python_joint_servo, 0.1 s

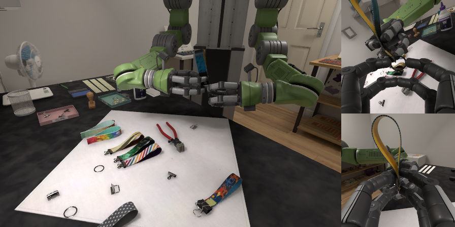R joints 8 -9 75 20 131 -121 37, 520 -9 221, 0 100 0, 100 0 0, 0, tips 18 -7 148, 18 9 148, -18 4 147, -18 -4 147. L joints 8 -7 70 26 121 -121 6, 525 11 183, 0 -98 -18, -84 10 -53, 21, tips 19 18 131, 18 -19 132, -18 -6 130, -18 5 130. Torso joints 659. Base. Camera 1100 56 414, -86 -24 -46, -27 96 0
right.servo_j([0.141, -0.165, 1.314, 0.341, 2.284, -2.113, 0.641])
right.gripper.move(0.000)
right.move_thumb(0.018, -0.007, 0.148)
right.move_index(0.018, 0.009, 0.148)
right.move_middle(-0.018, 0.004, 0.147)
right.move_ring(-0.018, -0.004, 0.147)
left.servo_j([0.136, -0.131, 1.217, 0.460, 2.108, -2.105, 0.102])
left.gripper.move(0.021)
left.move_thumb(0.019, 0.018, 0.131)
left.move_index(0.018, -0.019, 0.132)
left.move_middle(-0.018, -0.006, 0.130)
left.move_ring(-0.018, 0.005, 0.130)
torso.move(0.659)
base.move(0.000, 0.000, 0.000)

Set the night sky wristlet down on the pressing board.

right.move_thumb(0.018, 0.003, 0.144)
right.move_index(0.018, -0.004, 0.143)
right.move_middle(-0.018, -0.006, 0.143)
right.move_ring(-0.018, 0.006, 0.142)
left.servo_j([0.138, -0.134, 1.213, 0.461, 2.107, -2.106, 0.096])
left.gripper.move(0.006)
left.move_thumb(0.018, 0.003, 0.121)
left.move_index(0.021, 0.002, 0.119)
left.move_middle(-0.018, 0.012, 0.117)
left.move_ring(-0.018, -0.013, 0.117)
